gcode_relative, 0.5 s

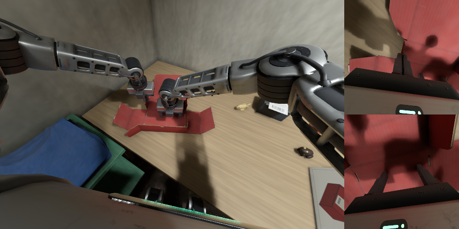R 464 84 16, 21 2 -98, 11 -99 0, 80. L 513 224 56, 23 3 -97, 12 -99 0, 2. Base. Head 10 52. Camera 111 12 481, 61 11 -79, 18 -98 0

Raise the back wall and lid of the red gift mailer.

T1 G91 G1 X0.0 Y0.0 Z0.0 A0.0 B0.0 C0.0 S79.8
T2 G91 G1 X-23.3 Y-3.5 Z0.0 A0.6 B-7.8 C0.0 S3.0
